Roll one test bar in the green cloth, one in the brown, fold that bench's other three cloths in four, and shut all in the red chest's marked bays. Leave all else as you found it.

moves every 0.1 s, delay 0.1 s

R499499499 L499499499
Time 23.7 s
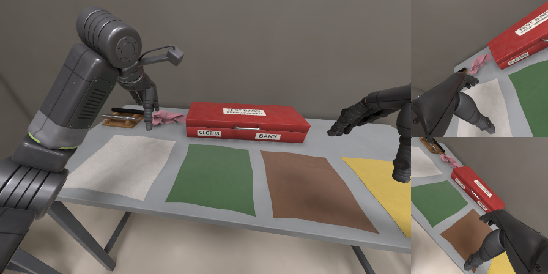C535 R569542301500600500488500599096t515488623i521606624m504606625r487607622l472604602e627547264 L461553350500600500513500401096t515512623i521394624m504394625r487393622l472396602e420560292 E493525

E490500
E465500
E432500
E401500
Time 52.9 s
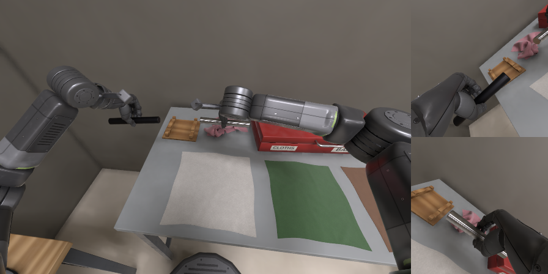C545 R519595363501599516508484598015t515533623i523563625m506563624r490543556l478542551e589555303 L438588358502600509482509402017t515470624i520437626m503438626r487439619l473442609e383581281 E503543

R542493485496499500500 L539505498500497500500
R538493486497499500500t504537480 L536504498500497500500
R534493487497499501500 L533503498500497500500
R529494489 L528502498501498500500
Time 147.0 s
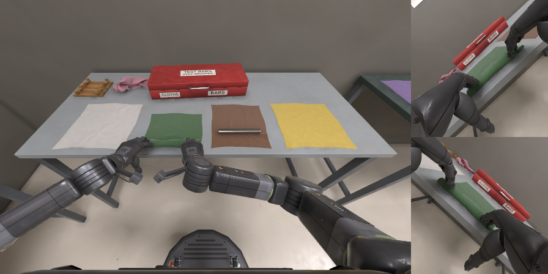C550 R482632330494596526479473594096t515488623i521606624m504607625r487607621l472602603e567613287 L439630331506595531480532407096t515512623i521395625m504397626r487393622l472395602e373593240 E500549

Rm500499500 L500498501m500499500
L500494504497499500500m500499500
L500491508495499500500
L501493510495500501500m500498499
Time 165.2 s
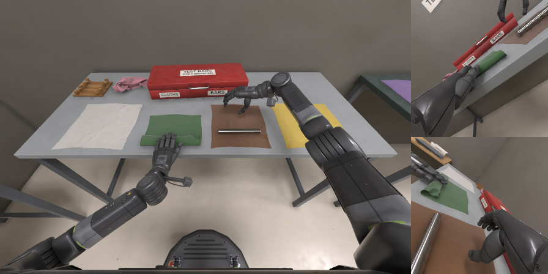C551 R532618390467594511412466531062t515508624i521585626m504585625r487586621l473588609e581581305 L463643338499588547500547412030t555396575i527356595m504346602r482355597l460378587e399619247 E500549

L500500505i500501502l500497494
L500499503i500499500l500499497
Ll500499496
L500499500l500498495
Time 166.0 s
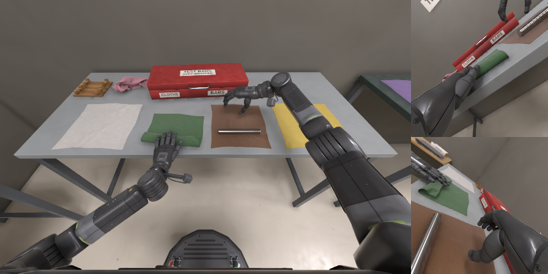C551 R532618390467594511412466531062t515508624i521585626m504585625r487586621l473588609e581581305 L463643340499588547500547412030t555396575i527356597m504346602r482355597l460376583e400620249 E500549

Ll500501501
Lt500500499l500500501
Lt500499500
Lt499499500
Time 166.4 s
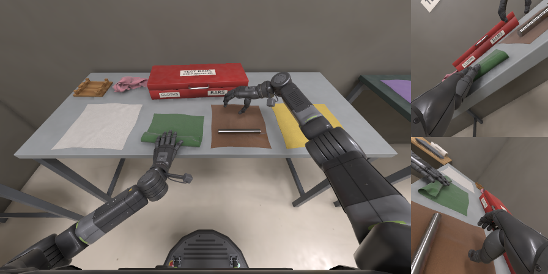C551 R532618390467594511412466531062t515508624i521585626m504585625r487586621l473588609e581581305 L463643340499588547500547412031t557397574i527356597m504346602r482355597l460376584e400620249 E500549

hold
Ll501501501
L500499501t501501500
L500499502500501499500
L500499504t499500500l500501501
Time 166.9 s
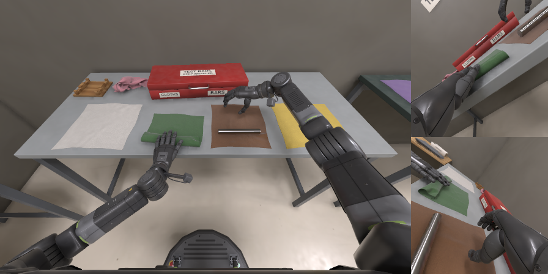C551 R532618390467594511412466531062t515508624i521585626m504585625r487586621l473588609e581581305 L463643341499588547500547412030t556396574i527356597m504346602r482355597l460376584e400620249 E500549

L500500506l500502502
L500500508499500499500
L500500509
L500501511499501498500t500500501e499497510
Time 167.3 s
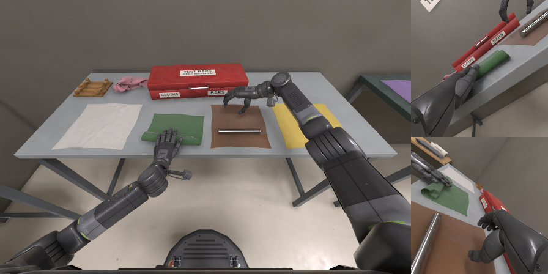C551 R532618390467594511412465531062t515508624i521585626m504585625r487586621l473588609e581581305 L463643344501588547500547412030t556396573i527356597m504346602r482355597l460377585e400619251 E500549

L500500511
L499499511499500499500t499500502l500499499
L500499510499500499500t499501502
L501500510499501499500t501501502
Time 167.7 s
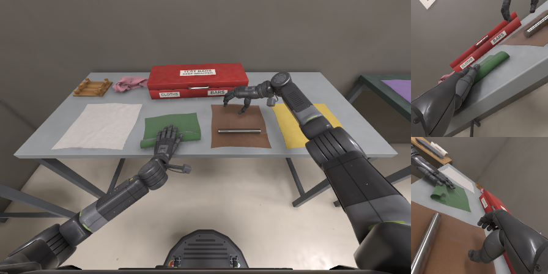C551 R532617390467594511412466531062t515508624i521585626m504585625r487586621l473588609e581581305 L463643349503589546500546411030t556396574i527356597m504346602r482355597l460378586e400618254 E500549

L500499509t499500502
L500500507
L500500506499500500500t500501501
L499500504t499500502
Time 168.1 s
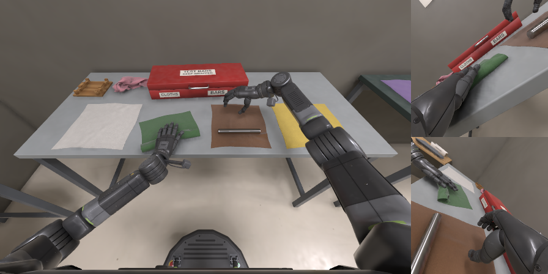C551 R532617390467594511412466531062t515508624i521585626m504585625r487586621l473588609e581581305 L464643353505589546500546411030t556396574i527356597m504346602r482355597l460377585e401618257 E500549

L499500502500500500500
hold
hold
hold
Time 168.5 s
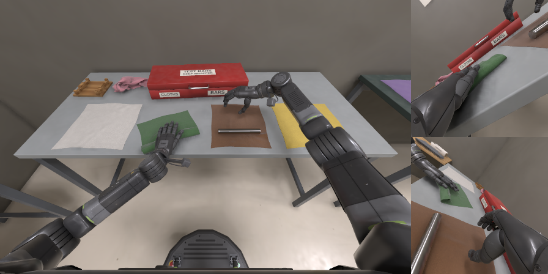C551 R532617390467594511412466531062t515508624i521585626m504585625r487586621l473588609e581581305 L463643354505589546500546411030t555396575i527356597m504346602r482355597l460377585e401618257 E500549

hold
Lt500501501
hold
Lt500501501
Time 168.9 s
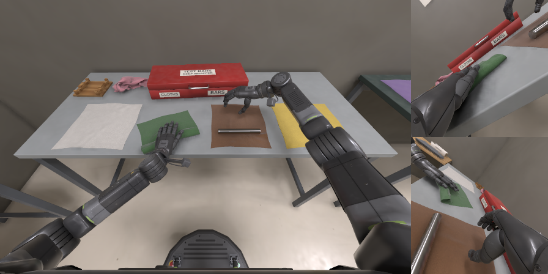C551 R532617390467594511412466531062t515508624i521585626m504585625r487586621l473588609e581581305 L463643354505589546500546411030t555396575i527356597m504346602r482355597l460377585e401618257 E500549

hold
hold
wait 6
Lt501500501
hold
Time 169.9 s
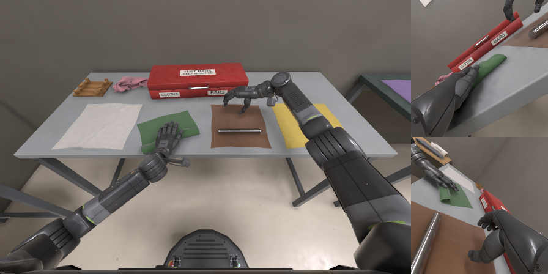C551 R532617390467594511412466531062t515508624i521585626m504585625r487586621l473588609e581581305 L463643354505589546500546411030t555396574i527356597m504346602r482355597l460377585e401618257 E500549

hold
Lt498500501
Lt496499501
Lt497499501
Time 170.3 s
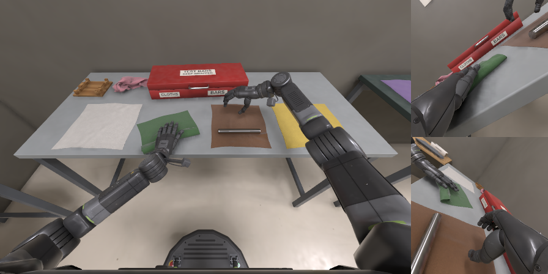C551 R532617390467594511412466531062t515508624i521585626m504585625r487586621l473588609e581581305 L463643354505589546500546411030t556396574i527356597m504346602r482355597l460377585e401618257 E500549

Lt501501501
Lt501501501
L500500500t501501501
hold
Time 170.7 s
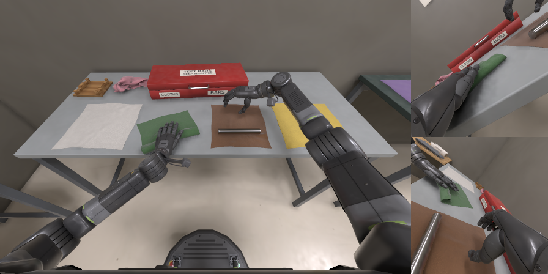C551 R532617390467594511412466531062t515508624i521585626m504585625r487586621l473588609e581581305 L463643354505589546500546411030t555396574i527356597m504346602r482355597l460377585e401618257 E500549

hold
hold
hold
hold
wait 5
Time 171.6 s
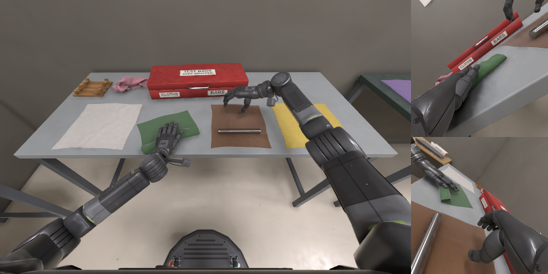C551 R532617390467594511412466531062t515508624i521585626m504585625r487586621l473588609e581581305 L463643354505589546500546411030t556396574i527356597m504346602r482355597l460377585e401618258 E500549

Lt500501501
hold
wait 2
Lt501501501
hold
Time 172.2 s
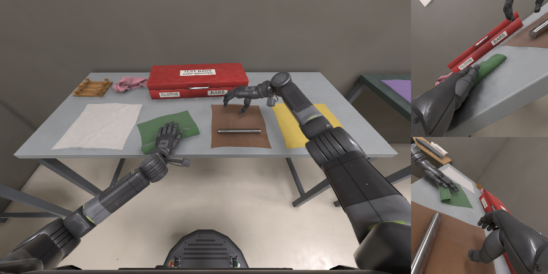C551 R532617390467594511412466531062t515508624i521585626m504585625r487586621l473588609e581581305 L464643354505589546500546411030t555396574i527356597m504346602r482355597l460377585e401618258 E500549

Lt501501501
hold
Lt501501501
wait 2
L500494499
L500489499
L500484499
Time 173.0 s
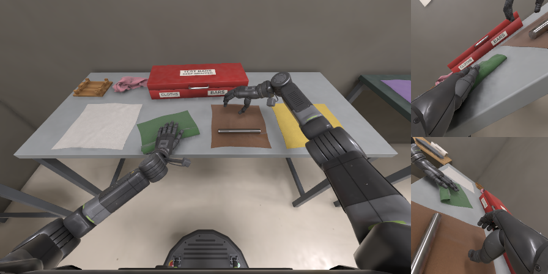C551 R532617390467594511412466531062t515508624i521585626m504585625r487586621l473588609e581581305 L463642354505589545500546411031t556397575i527356597m504346602r482355597l460377585e401618258 E500549

L500484497t500499500
L502489491
L504494482500501501500t499499499e494498494
L506497469500502502500t500500499e492499486
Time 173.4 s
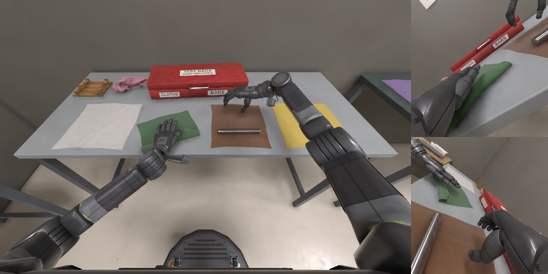C551 R532617390467594511412466531062t515508624i521585626m504585625r487586621l473588609e581581304 L464637352505589545500545411031t556397575i527356597m504346602r482355597l460377585e400617258 E500549

L507498460501503502500t500500499e493502479
L509499455501503502500e494504476
L509499457500502502500e495503478
L507499465500502502500e497502482
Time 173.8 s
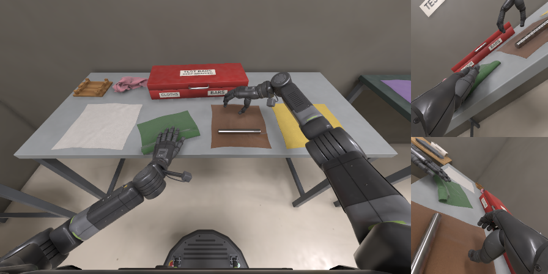C551 R532618390467594511412466531062t515508624i521585626m504585625r487586621l473588609e581581305 L467636337504589546495546412030t556396574i527356597m504346602r482355597l460377585e397617250 E500549

L504499476
L502499488
L501499496
hold
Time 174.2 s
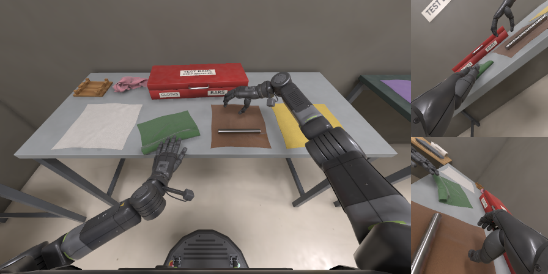C551 R532618390467594511412466531062t515508624i521585626m504585625r487586621l473588609e581581305 L469636326503589546493546412030t556396574i527356597m504346602r482355597l460377585e396618244 E500549

hold
L498500505
L496502512
L494504518500501500500
L493505521
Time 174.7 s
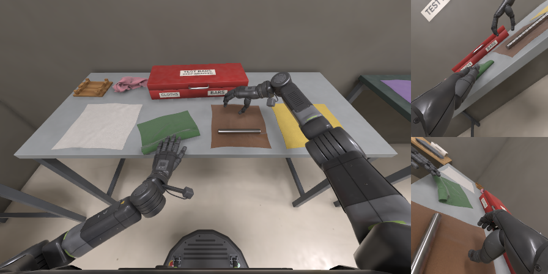C551 R532617390467594511412466531062t515508624i521585626m504585625r487586621l473588609e581581305 L468636329503589546493546412030t556396574i527356597m504346602r482355597l460377585e396618246 E500549

L494506518501500499500
L496506513
L498506506
L499506501
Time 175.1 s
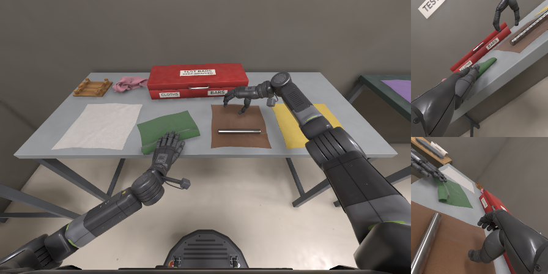C551 R532618390467594511412466531062t515508624i521585626m504585625r487586621l473588609e581581305 L466640336504588547493547412030t556396574i527356597m504346602r482355597l460377585e396617248 E500549

L500507499
L500507499e499499500
L500506499
L500504499
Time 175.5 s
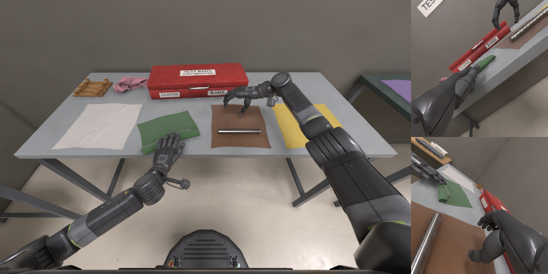C551 R532618390467594511412466531062t515508624i521585626m504585625r487586621l473588609e581581305 L465643337504588547493547412030t556396574i527356596m504346602r482355597l460377585e396617248 E500549

L500503500i500502502
L499503501i500503503
L498503503i500504504
L497503504i500504505
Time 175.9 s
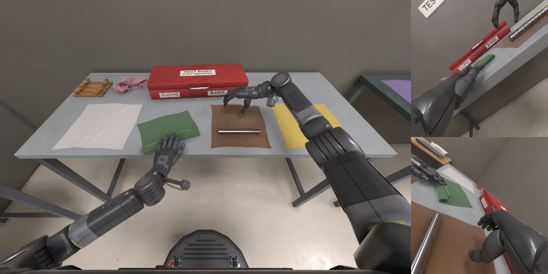C550 R532618390467594511412466531062t515508624i521585626m504585625r487586621l473588609e581581305 L465644338504588548493548413032t556396574i527354594m504346601r482355597l460377585e396617248 E500549

L496503506i499505506m501502501
L496503508i499506507
L495503509i499507508
L495503509i499508509m500499500
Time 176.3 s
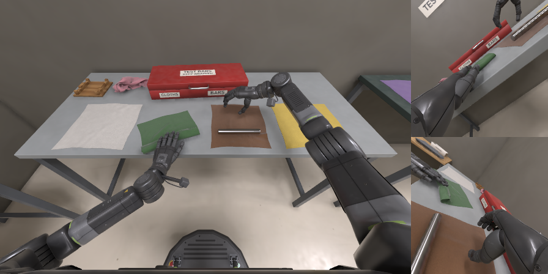C550 R532618391467594511412465531062t515508624i521585626m504585625r487586621l473588609e581581305 L464644341504587548493549413031t556396574i527353593m505348602r482355597l460377585e396617249 E500549

L495504509i500507508
L495503510
L494503510i501507508
L494503510i501508509
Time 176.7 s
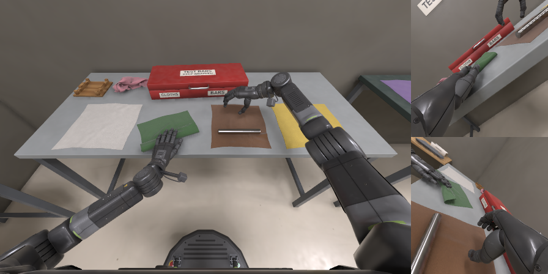C551 R532618390467594511412466531062t515508624i521585626m504585625r487586621l473588609e581581305 L462644345505588548493548413031t556396574i526355594m505346602r482355597l460377585e396616251 E500549

L495503509
L495503509i501507508
L495503508
L496503507
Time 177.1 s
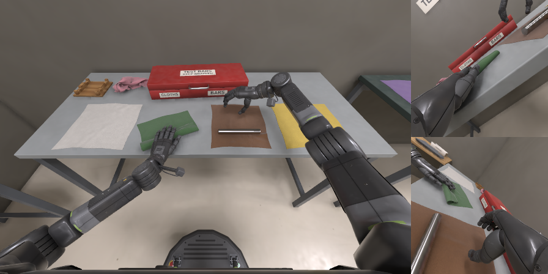C550 R532618390467594511412466531062t515508624i521585626m504585625r487586621l473588609e581581305 L460644350505588548493548413029t556396574i526357598m505347602r482355597l460377585e395615253 E500549

L497503506
L498503505i501504504
L499503503
L499503501i502502503
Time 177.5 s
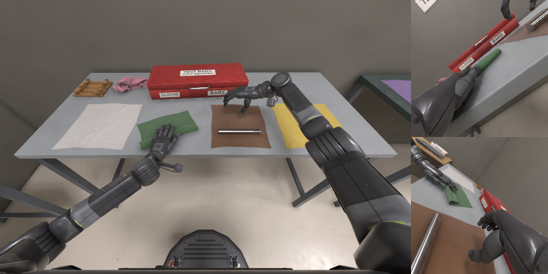C551 R532618390467594511412466531062t515508624i521585626m504585625r487586621l473588609e581581305 L458645353505588548493548413029t556396574i526359600m505347602r482355597l460377585e395615255 E500549

hold
Li501502502
Li501502502
Li500502502
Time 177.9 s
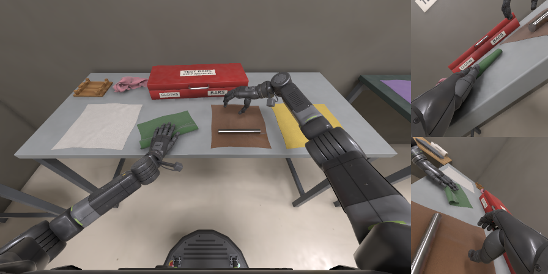C550 R532618390467594511412466531062t515508624i521585626m504585625r487586621l473588609e581581305 L458644354505588548493548413029t556396574i528358599m505347602r482355597l460377585e395614255 E500549

hold
Li500502502
Li500502502
hold
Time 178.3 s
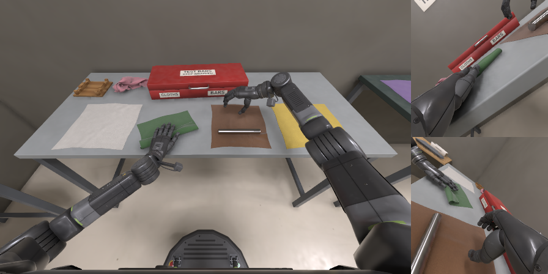C551 R532618390467594511412466531062t515508624i521585626m504585625r487586621l473588609e581581305 L458645354505588548493548412030t556396574i527357598m505347602r482355597l460377585e395614255 E500549

hold
hold
Li500501501
L500500499
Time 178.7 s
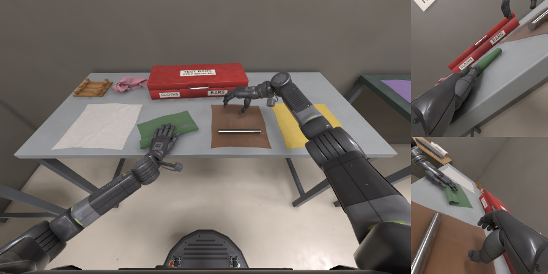C551 R532618390467594511412466531062t515508624i521585626m504585625r487586621l473588609e581581305 L458645354504588547493548412030t556396574i527357598m505347602r482355597l460377585e395614255 E500549

L500495498
L500490498
L500487499e495494506
L502488497i500499499
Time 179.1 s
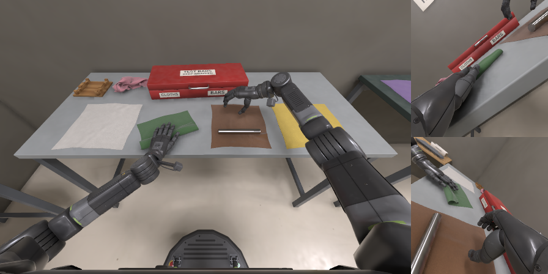C551 R532618390467594511412466531062t515508624i521585626m504585625r487586621l473588609e581581305 L458643353504588547493547412029t556396574i527358598m505347602r482355597l460377585e395614256 E500549

L503491493
L505494489
L507496485i500499499
L508497484
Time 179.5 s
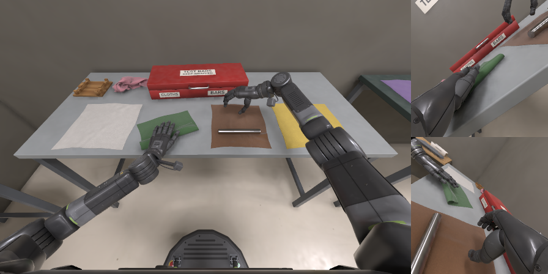C551 R532617390467594511412466531062t515508624i521585626m504585625r487586621l473588609e581581304 L459639351504588547493547412030t556396574i527357598m505347602r482355597l460377585e394613256 E500549

L506497486
L504500491
L502506496
L501509499
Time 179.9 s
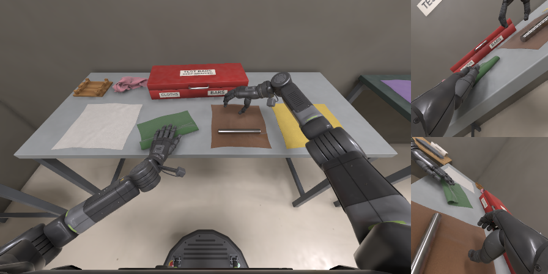C551 R532618390467594511412466531062t515508624i521585626m504585625r487586621l473588609e581581305 L462639345504588547493547412030t556396574i527356597m505347602r482355597l460377585e394614253 E500549

L500510499
L499507500
L499504501
L498502503
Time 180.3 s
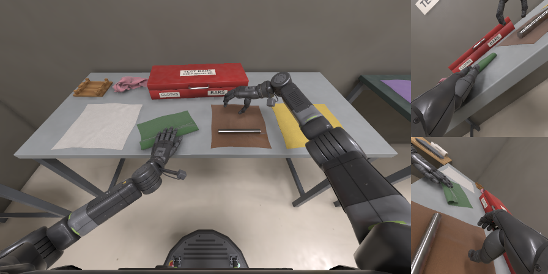C551 R532617390467594511412466531062t515508624i521585626m504585625r487586621l473588609e581581305 L462643345504588547493547412031t556396574i527355595m505347602r482355597l460377585e395615252 E500549

L497501506i499503503
L495501509i499504504
L495501510i499504505
L494501511i500503504
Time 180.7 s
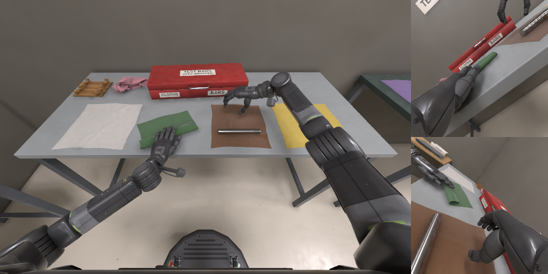C551 R532618390467594511412466531062t515508624i521585626m504585625r487586621l473588609e581581305 L460643348504588547493548412031t556396574i527355594m505347602r482355597l460377585e395615253 E500549

L494501512i500504505
L494500512i500504505e497494509
L494500512
L493500513
